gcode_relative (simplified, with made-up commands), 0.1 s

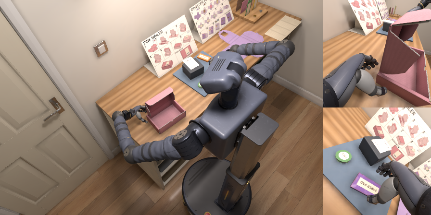R 458 -481 901, 0 1 -100, 96 27 0, 74, tips 15 2 124, 21 91 125, 4 91 126, -12 92 122, -28 93 108. L 536 124 877, -50 -41 -77, -63 78 0, 72, tips 15 -4 124, 21 -90 125, 4 -90 126, -13 -91 121, -27 -93 108. Base. Camera -248 535 2184, 48 -33 -82, -68 -73 -11

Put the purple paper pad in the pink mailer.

T1 G91 G1 X0.0 Y0.0 Z0.0 A0.0 B0.0 C0.0 S74.3
T2 G91 G1 X0.0 Y0.0 Z0.0 A0.0 B0.0 C0.0 S71.9
